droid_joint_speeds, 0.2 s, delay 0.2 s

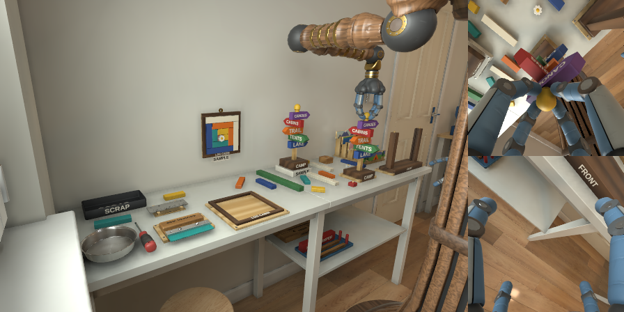R joints 60 -17 14 116 43 -92 14, 324 -542 819, 63 9 -77, 12 -99 -1, 195, tips 0 -110 179, 109 0 179, 0 109 179, -109 0 179. L joints 9 94 -96 106 92 -83 -167, 526 -144 1142, 0 0 -100, 12 -99 0, 27, tips 0 24 178, 23 0 178, -1 -22 179, -23 1 178. Torso joints 472. Base. Camera -489 990 1309, 89 -37 -26, -39 -92 1

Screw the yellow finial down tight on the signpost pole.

[0.00, 0.00, 0.00, -0.04, 0.00, 0.03, -0.02, 0.00, 0.000, 0.000, 0.000, 0.000, 0.000, 0.000, 0.000, 0.000, 0.000, 0.000, 0.000, 0.000, 0.00, -0.02, -0.02, 0.00, -0.01, 0.00, 1.47, 0.85, 0.000, 0.011, 0.006, 0.016, 0.000, 0.005, 0.000, -0.015, 0.005, -0.022, 0.004, 0.007, 0.017, 0.000, 0.000, 0.00]
